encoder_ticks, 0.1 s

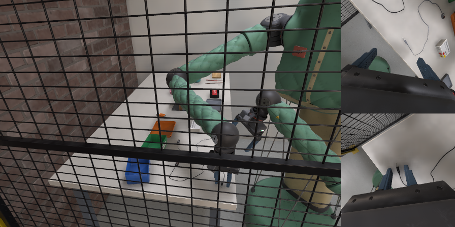R joints 68 21 -90 105 -112 88 -134, 642 86 12, 0 0 -100, 62 -79 0, 32. L joints 21 24 -53 140 26 -103 70, 464 -28 74, 30 -31 -90, -5 -95 31, 110. Torso joints 708. Camera 1039 544 621, -37 -81 -47, -89 44 -7
2819,2292,1022,3243,769,3044,523,32,2284,2325,1445,3638,2344,874,2847,110,708

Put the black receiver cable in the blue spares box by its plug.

2820,2290,1023,3240,770,3045,522,1,2284,2324,1445,3638,2344,874,2847,110,708
